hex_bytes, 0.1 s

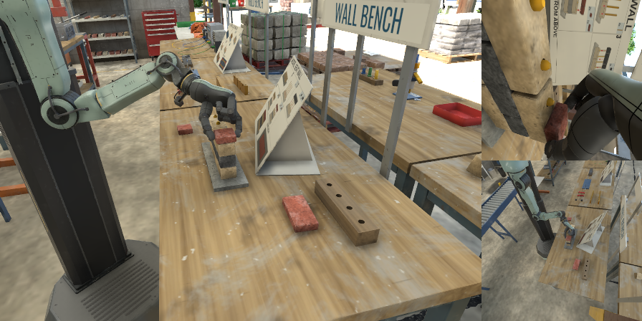R -58 354 786, 17 59 -79, 97 2 22, 34, tips 19 19 149, 19 90 150, 8 54 75, -13 52 67. Base. Camera 1359, -2 49 87, 100 4 0

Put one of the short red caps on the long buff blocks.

7EF8027F4800800800B53800800800800800800800800800800800800800800800
